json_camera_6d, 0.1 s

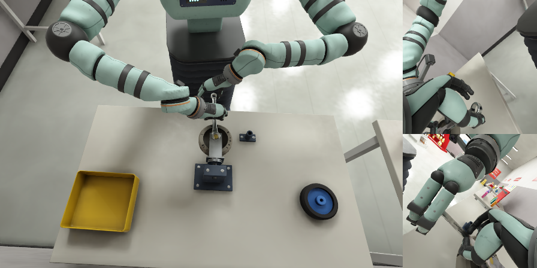R 47 -51 703, 11 33 94, 99 -7 -9, 4, tips 15 26 91, 15 47 92, 6 37 53. L 29 -126 730, -10 46 89, 96 -19 20, 41, tips 12 -11 105, 18 -65 105, 4 -64 105. Base. Camera 720, 1 -43 -90
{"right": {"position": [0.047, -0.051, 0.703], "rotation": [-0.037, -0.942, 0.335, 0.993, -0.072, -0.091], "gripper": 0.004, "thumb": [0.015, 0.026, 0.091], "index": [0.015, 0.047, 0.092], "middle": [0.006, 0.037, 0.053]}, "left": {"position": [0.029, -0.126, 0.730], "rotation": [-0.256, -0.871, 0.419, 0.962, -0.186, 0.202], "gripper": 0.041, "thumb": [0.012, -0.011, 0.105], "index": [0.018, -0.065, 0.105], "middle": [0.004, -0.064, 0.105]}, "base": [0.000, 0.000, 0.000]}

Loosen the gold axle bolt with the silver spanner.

{"right": {"position": [0.037, -0.050, 0.702], "rotation": [-0.175, -0.929, 0.327, 0.980, -0.196, -0.032], "gripper": 0.000, "thumb": [0.015, 0.029, 0.089], "index": [0.016, 0.042, 0.090], "middle": [0.006, 0.038, 0.053]}, "left": {"position": [0.009, -0.124, 0.728], "rotation": [-0.380, -0.835, 0.399, 0.920, -0.297, 0.255], "gripper": 0.031, "thumb": [0.014, -0.020, 0.104], "index": [0.018, -0.065, 0.105], "middle": [0.004, -0.064, 0.105]}, "base": [0.000, 0.000, 0.000]}
